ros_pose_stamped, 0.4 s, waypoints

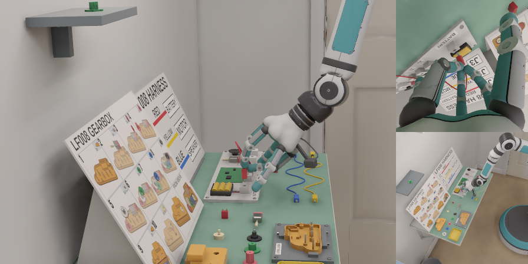R 716 33 76, 70 -22 -68, 65 -20 73, 4, tips 0 -8 144, 97 -31 142, 8 8 145, -8 7 145, -97 -32 142. Camera 1033 1455 521, -14 -96 -24, -99 15 -4
pose: {position: {x: 0.7161, y: 0.0332, z: 0.0755}, orientation: {x: 0.738, y: 0.544, z: 0.238, w: 0.322}}
gripper: {position: 0.0036}
thumb: {thumb_x: 0.0000, thumb_y: -0.0075, thumb_z: 0.1436}
index: {index_x: 0.0966, index_y: -0.0315, index_z: 0.1415}
middle: {middle_x: 0.0081, middle_y: 0.0076, middle_z: 0.1452}
ring: {ring_x: -0.0080, ring_y: 0.0072, ring_z: 0.1453}
little: {little_x: -0.0966, little_y: -0.0315, little_z: 0.1415}

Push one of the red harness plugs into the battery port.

pose: {position: {x: 0.7150, y: 0.0297, z: 0.0719}, orientation: {x: 0.731, y: 0.538, z: 0.250, w: 0.337}}
gripper: {position: 0.0000}
thumb: {thumb_x: 0.0000, thumb_y: -0.0077, thumb_z: 0.1433}
index: {index_x: 0.0965, index_y: -0.0314, index_z: 0.1416}
middle: {middle_x: 0.0047, middle_y: 0.0066, middle_z: 0.1437}
ring: {ring_x: -0.0046, ring_y: 0.0062, ring_z: 0.1439}
little: {little_x: -0.0965, little_y: -0.0315, little_z: 0.1416}
